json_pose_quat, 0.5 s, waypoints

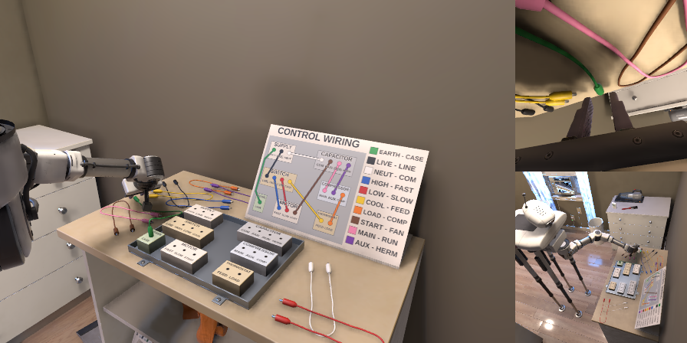R 815 465 31, 27 72 -64, -93 36 0, 27. Base. Camera 126 -439 560, 78 49 -39, 53 -85 1
{"arm": {"position": [0.815, 0.465, 0.031], "rotation": [0.348, -0.513, 0.747, 0.240], "gripper": 0.027}, "base": [0.000, 0.000, 0.000]}

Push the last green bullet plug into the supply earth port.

{"arm": {"position": [0.814, 0.464, 0.013], "rotation": [0.349, -0.512, 0.747, 0.240], "gripper": 0.000}}
